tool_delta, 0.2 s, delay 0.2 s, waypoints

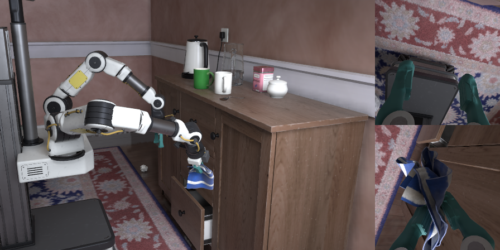R 52 531 1255, 19 87 46, 33 -50 80, 3. L -129 532 1558, 0 100 0, 39 0 -92, 56. Camera 1109, 0 28 96, 100 -1 0

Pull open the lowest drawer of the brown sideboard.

R500480535500500500497 L500500539500500500500
